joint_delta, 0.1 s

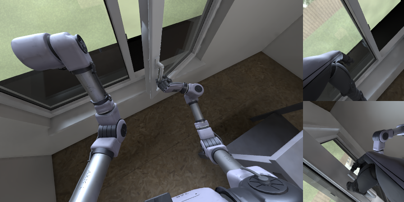R joints 12 17 85 -67 63 -2, 572 -170 919, 89 41 18, -42 91 0, 14, tips 15 25 124, 22 66 126, 5 43 74, -11 40 66, -27 37 60. L joints 55 -18 97 -19 -115 -2, 600 167 1042, 0 0 -100, -100 0 0, 96, tips 15 12 123, 26 -105 124, 5 -106 125, -16 -106 122, -40 -102 103. Torso joints 480. Base. Camera 218 -17 1411, 41 -12 -91, -27 -96 0

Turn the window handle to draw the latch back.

R508496493494501503494t500504500i500494500m500500500r500500500l500500500 L500500500501500500500 B500500500
